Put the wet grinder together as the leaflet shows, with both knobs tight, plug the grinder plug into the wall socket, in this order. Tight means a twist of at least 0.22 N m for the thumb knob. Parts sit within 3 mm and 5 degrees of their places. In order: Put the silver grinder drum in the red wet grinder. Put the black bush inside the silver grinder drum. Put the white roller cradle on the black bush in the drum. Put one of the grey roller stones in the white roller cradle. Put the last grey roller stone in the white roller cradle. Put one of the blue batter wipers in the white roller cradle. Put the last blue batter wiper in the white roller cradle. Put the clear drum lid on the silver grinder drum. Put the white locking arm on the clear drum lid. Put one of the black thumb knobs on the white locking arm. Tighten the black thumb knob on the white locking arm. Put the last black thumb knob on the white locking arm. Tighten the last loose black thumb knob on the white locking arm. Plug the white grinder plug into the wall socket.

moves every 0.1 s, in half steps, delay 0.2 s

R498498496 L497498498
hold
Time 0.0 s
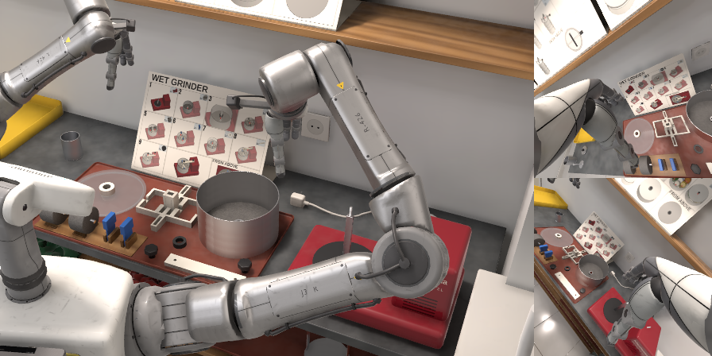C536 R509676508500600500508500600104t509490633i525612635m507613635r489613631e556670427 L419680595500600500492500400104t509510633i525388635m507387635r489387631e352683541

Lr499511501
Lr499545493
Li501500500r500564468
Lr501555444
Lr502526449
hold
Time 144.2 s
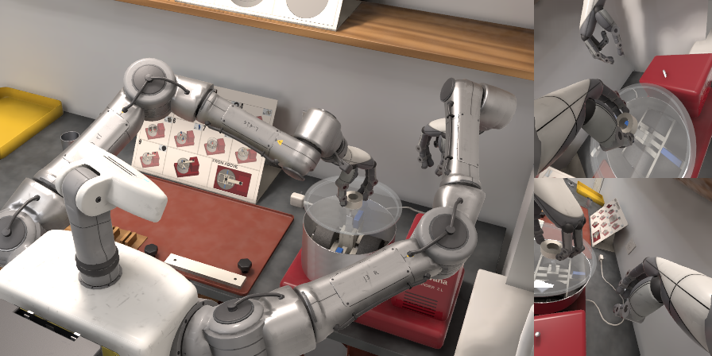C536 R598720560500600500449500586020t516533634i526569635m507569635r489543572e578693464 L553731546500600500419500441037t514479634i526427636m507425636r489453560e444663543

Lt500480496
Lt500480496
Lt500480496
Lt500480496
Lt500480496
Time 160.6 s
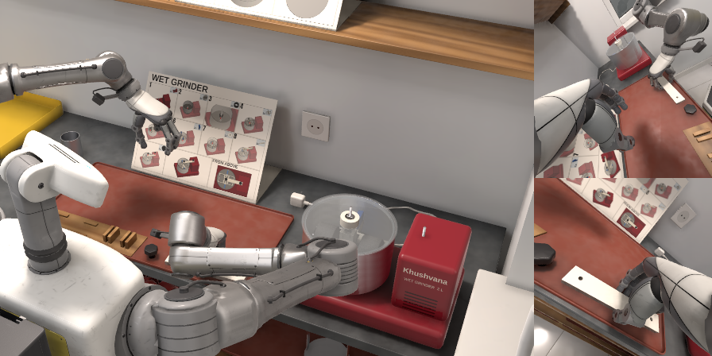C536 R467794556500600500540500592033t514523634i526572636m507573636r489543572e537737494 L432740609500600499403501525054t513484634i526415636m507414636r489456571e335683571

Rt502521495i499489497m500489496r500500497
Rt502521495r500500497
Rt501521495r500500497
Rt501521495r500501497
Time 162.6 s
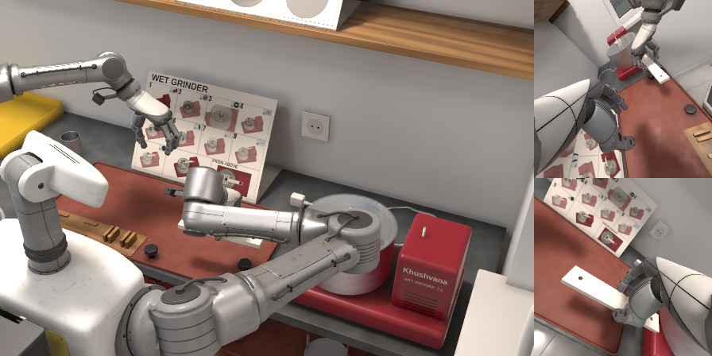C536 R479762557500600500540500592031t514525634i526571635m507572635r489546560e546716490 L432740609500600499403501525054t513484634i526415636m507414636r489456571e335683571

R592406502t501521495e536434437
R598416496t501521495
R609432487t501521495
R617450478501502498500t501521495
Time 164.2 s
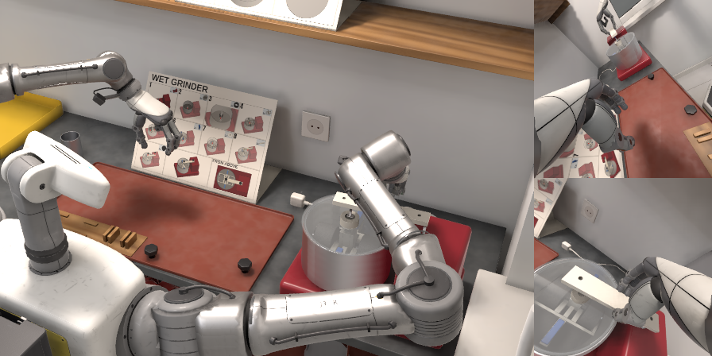C536 R570732539500600500541500591031t514525634i526571635m507572635r489546560e566692428 L433740608500600499403500525054t513484634i526415636m507414636r489456571e335683571

Rt501521495i498489497
Rt501521495
Rt501521495
Rt501521495m499490497
Rt501521495
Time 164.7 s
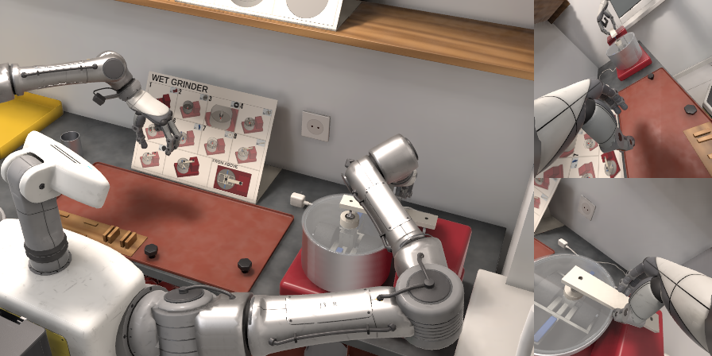C536 R572733539500600500541500591031t514525634i526571635m507572635r489546560e566692426 L433740608500600499403500525054t513484634i526415636m507414636r489456571e336683571

Rt501521495
Rt501521495
Rt501521495
Rt501521495
Rt501521495
Rt501521495
R496498500t501521495
Rt501521495
Rt501521495
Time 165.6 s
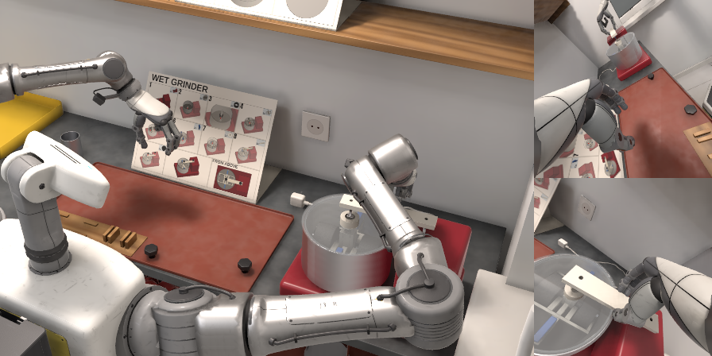C536 R572733539500600500541500591031t514525634i526571635m507572636r489546560e566692426 L433740608500600499403500525054t513484634i526415636m507414636r489456571e336683571

Rt501521495
Rt501521495
R498498496500502500500t501521495
R499502494501506498500t501521495
R499506494501508498500t501521495
R498506496501506498500t501521495
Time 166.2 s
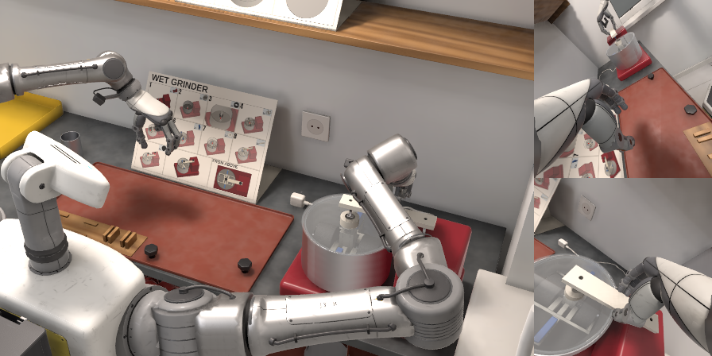C536 R572733539500600500541500591031t514525634i526571635m507572636r489546560e566692426 L433740608500600499403500525054t513484634i526415636m507414636r489456571e336683571

R499506497t501521495
R498508499t501521495
R498508499t500521495
R498508499t500521495
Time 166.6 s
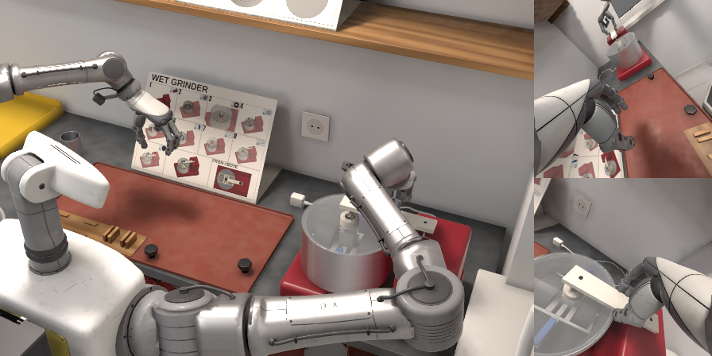C536 R572735538501600500545499589031t514525634i526571635m507572636r489546560e566693426 L433740608500600499403500525054t513484634i526415636m507414636r489456571e336683571

R498504496t500521495
R498500496t500521495
Rt500521495
R498498499t500521495
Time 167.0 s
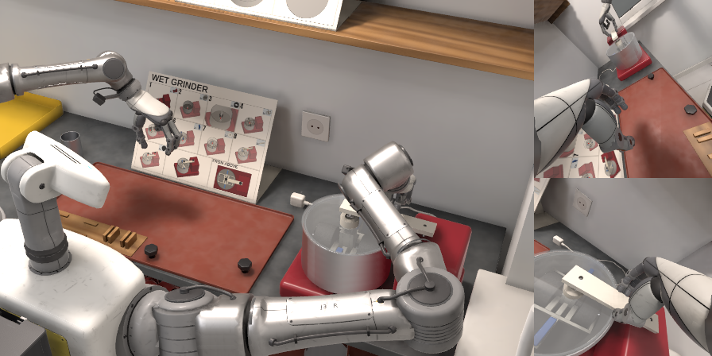C536 R572737538501600500545499589031t514525634i526571635m507572636r489546560e566694426 L433740608500600499403500525054t513484634i526415636m507414636r489456571e336683571

Rt500521495
R498504499t500521495
R497512498t500521495
R497518498t500521495
R498518499t500521495
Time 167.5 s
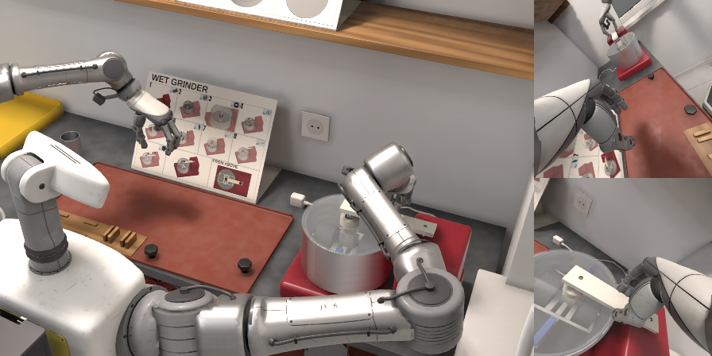C536 R572738538501600500545499589031t514525634i526571635m507572636r489546560e566694426 L433740608500600499403500525054t513484634i526415636m507414636r489456571e336683571

R498512499t500521494
Rt500521494
Rt500521495
Rt500521495
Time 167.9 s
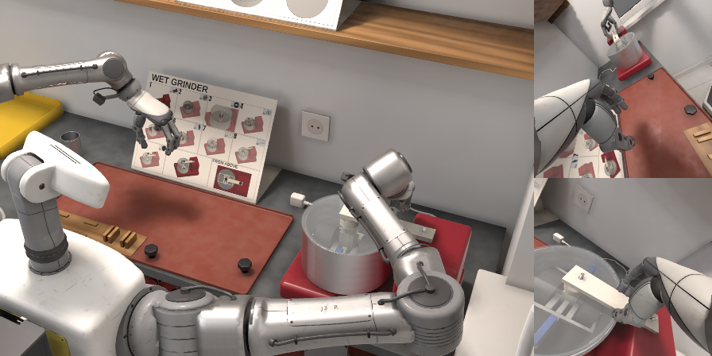C536 R572741538501600500545499589031t514525634i526571635m507572635r489546560e566696426 L433740608500600499403500525054t513484634i526415636m507414636r489456571e336683571

Rt500521495
Rt500511498i499495499m500495498
Rt500501500i500500501m500499500
Rt500499500i500501500m500501500
hold
Rt500499500i500501499m500501500
Rm500501500
Rt499496500i500505500m500505500r500500501
Rt499493500i500509500m500509500r500498505
Rt499495500r500499506
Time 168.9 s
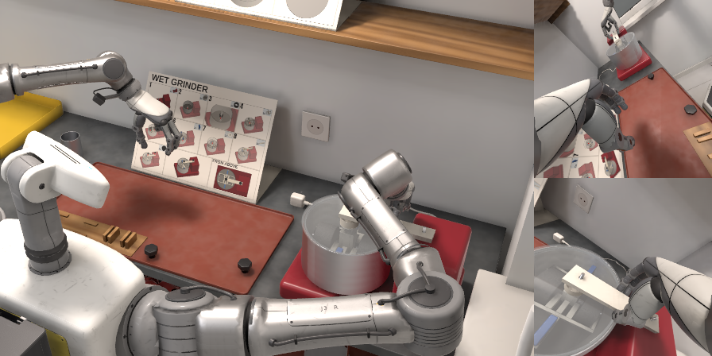C536 R572742538501600500545499589036t514522634i526574635m507575636r489546560e566696425 L433740608500600499403500525054t513484634i526415636m507414636r489456571e336683571

Rt500498500r500499506
Rt500502500r500499506
hold
Rr500499503
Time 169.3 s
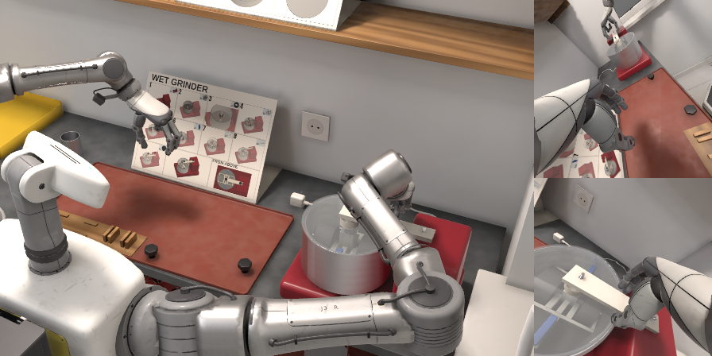C536 R572742538501600500545499589049t513517634i526582635m507583636r489545567e566696425 L433740608500600499403500525054t513484634i526415636m507414636r489456571e336683571

hold
R498496499r500500501
hold
R497488498
R497474498
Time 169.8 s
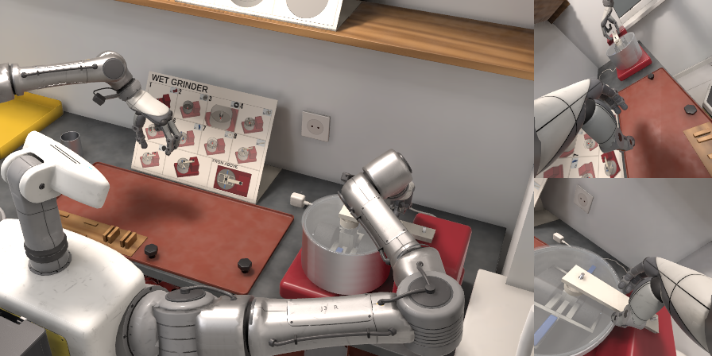C536 R572741538501600500545499589048t513519634i526582635m507583636r489544571e566696425 L433740608500600499403500525054t513484634i526415636m507414636r489456571e336683571

R499458497e497482508
R498446499
R498446499
R497456498
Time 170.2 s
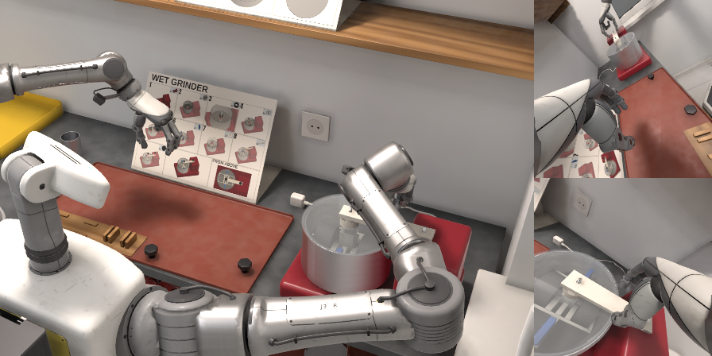C536 R572735538501600500545499589048t513519634i526582635m507583636r489544571e566693425 L433740608500600499403500525054t513484634i526415636m507414636r489456571e336683571

R497474498
R498488499
hold
hold
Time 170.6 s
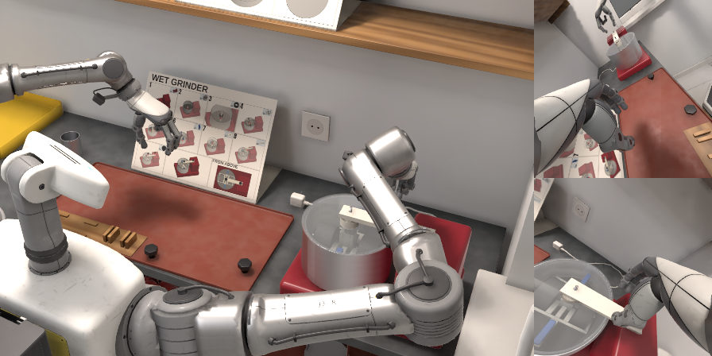C536 R572728538501600500545499589048t513519634i526582635m507583636r489544571e565690426 L433740608500600499403500525054t513484634i526415636m507414636r489456571e336683571

hold
Rt500499500i500502500m500499499
Rt499493501i498509502m499489495
Rt497483501i495519501m498472478
Rt496476499i492524499m499466456
Rt497478498i494520497m501478457
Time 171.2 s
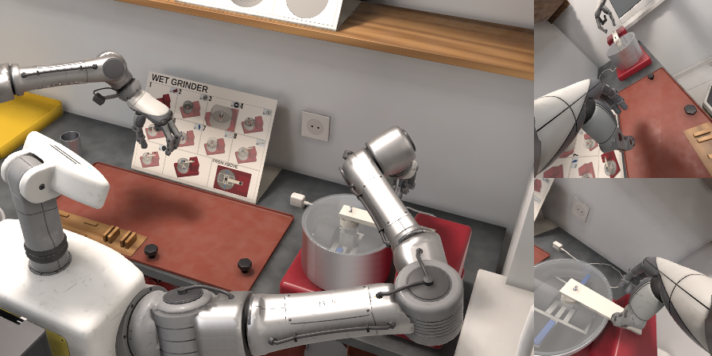C536 R572728538501600500545499589051t513515635i525588637m506576633r489544571e565690426 L433740608500600499403500525054t513484634i526415636m507414636r489456571e336683571

Ri495511498m501493469
Rm501499488
Ri499501500m500499494
hold
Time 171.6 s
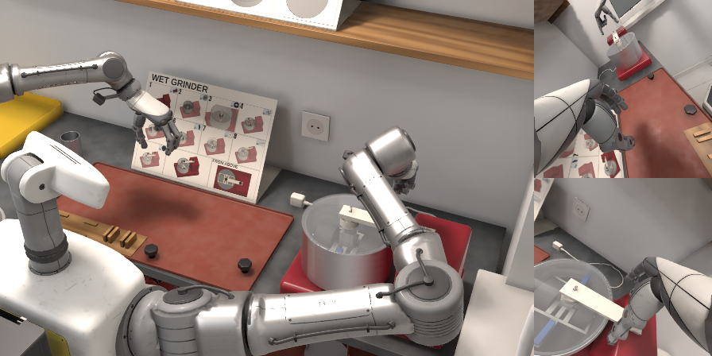C536 R572728538501600500545499589073t509491633i517612634m506548584r489544571e565690426 L433740608500600499403500525054t513484634i526415636m507414636r489456571e336683571

hold
hold
R493498500t501505501i500497501
R484498502500502500500t501508501i500494501
R464500508500504500500t502511501i500491501
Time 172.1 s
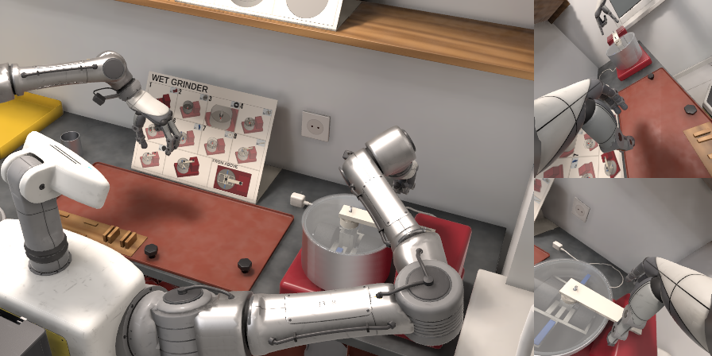C536 R572728538501600500545499589073t509490633i516612634m506547581r489544571e565690426 L433740608500600499403500525054t513484634i526415636m507414636r489456571e336683571

R440502516500508500500t502510500i500490500
R414502523500510500500t502509500i500490500
R392504528500512500500t502509500i500490500
R379504532500514500500t501505500i500495500e496506580
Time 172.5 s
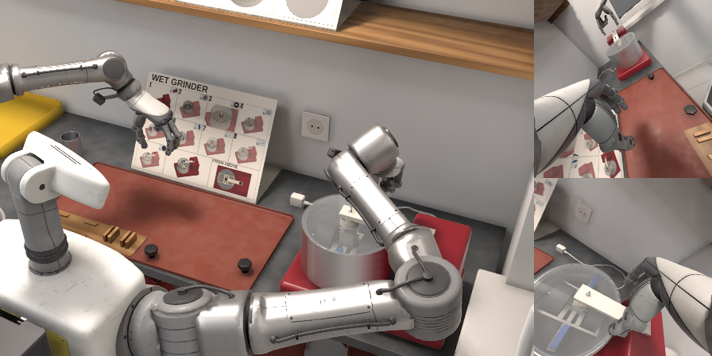C536 R563729541501600500549499587054t511503634i516600636m506547581r489544571e566691429 L433740608500600499403500525054t513484634i526415636m507414636r489456571e336683571

R376506534499516502500t500504500i500495500m500500499r500500499e489506598
R376508534499514502500t500498500i499500500r501500500e482504605
R377510532500514500500t500501500i499497500
R379520529500516500500t500502500i500497500r500500501
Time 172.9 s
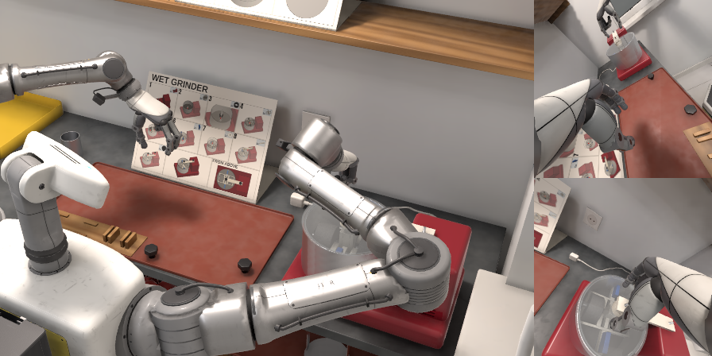C536 R538730548501600500558499582044t512510634i516592636m506547580r489544571e565692445 L433740608500600499403500525054t513484634i526415636m507414636r489456571e336683571

R383532527499516502500t500502500m500500501
R394552520499516502500t500502500
R408572514500516500500t500502500i500499500
R423592505500516500500e461540575
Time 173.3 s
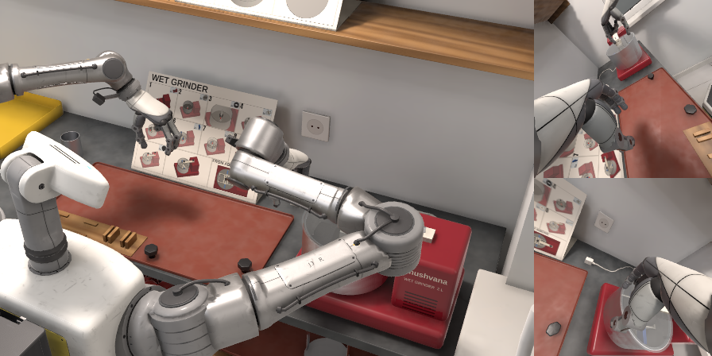C536 R513736555500600500567499574041t512511634i516589636m506547580r489544572e558695468 L432740609500600499403500525054t513484634i526415636m507414636r489456571e336683571

R437604497499516502500e464530560
R451608492499514502500t500502500i501495500m500500499r500500499e470542547
R460608491500512500500t500510499i501487499m500500497r500500497e472564539 Le505504503
R471602493500510500500t500499500i500501500m501500500r500499500e476568530
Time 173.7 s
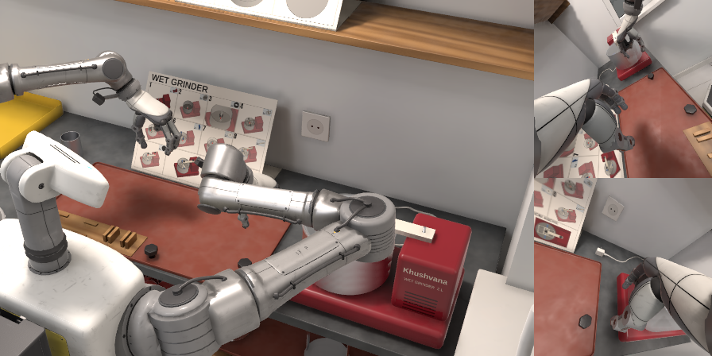C536 R497756556500600500576500565039t512512634i516589636m506547581r489544572e550702484 L432740609500600499403500525054t513484634i526415636m507414636r489456571e336683571

R480588494t500498500m500500501r500500501
R487568494502504501500
R493546496
R499528497
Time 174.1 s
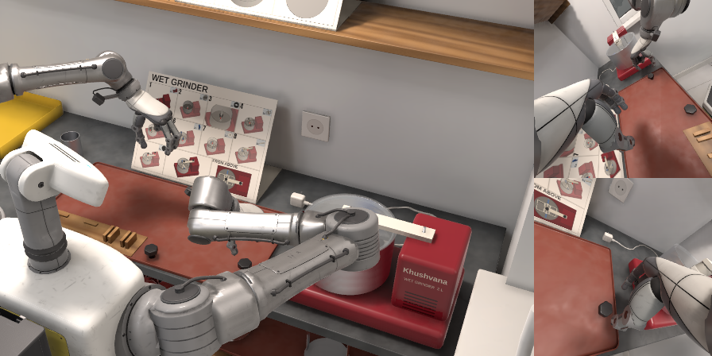C536 R491777555501600500579500561038t512513634i516587636m507547580r489543571e545715491 L432740609500600499403501525054t513484634i526415636m507414636r489456571e335683571

R499514497
R500506496
hold
hold
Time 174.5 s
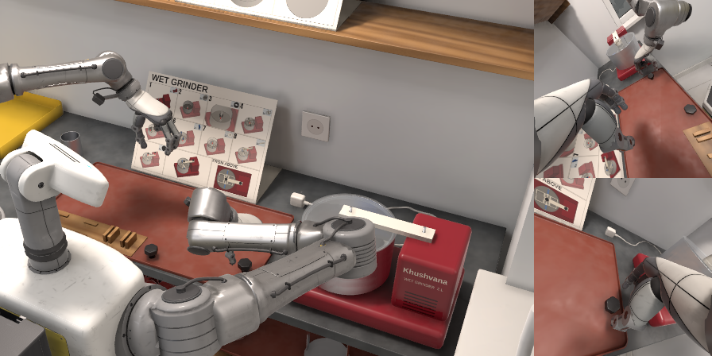C536 R491782555500600500580500560039t512513634i516589636m506547580r489544572e544721491 L432740609500600499403501525054t513484634i526415636m507414636r489456571e335683571

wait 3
R502498497
hold
hold
R501498498
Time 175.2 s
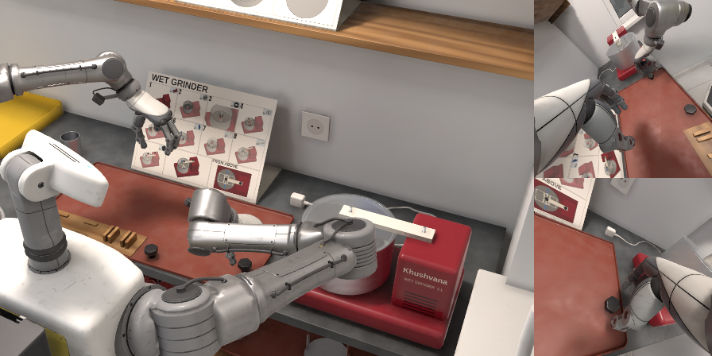C536 R491782555500600500580500560039t512513634i516589636m506547580r489544572e544721491 L432740609500600499403501525054t513484634i526415636m507414636r489456571e335683571

hold
R501500498t500501500i500499500
R500516500500502500500t501504500i500495500
R499532502497502501500
R500538500i500495500
R501534498i500495500e497516501
R501520498t500501500i500495500
